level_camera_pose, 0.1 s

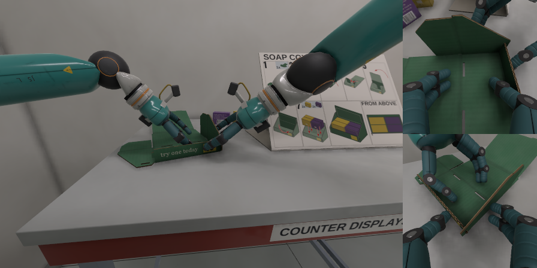R 34 128 339, -69 65 32, 36 -7 93, 66, tips 0 -42 146, 12 42 147, -12 40 146. L -40 137 364, 63 73 26, 29 9 -95, 66, tips 0 42 145, 12 -41 146, -12 -41 147. Base. Head 7 19. Camera 159, 0 32 95, 100 0 0
R508532335431565532536493593066t500500500i500500500m500500500 L490534341563573526529509405066t500500500i500500500m500500500 B500500500 E500500

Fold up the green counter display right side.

R507533335430564532536493593062t500502500i500496500 L490540341562575525528508404068t500503501i500499500m500504501
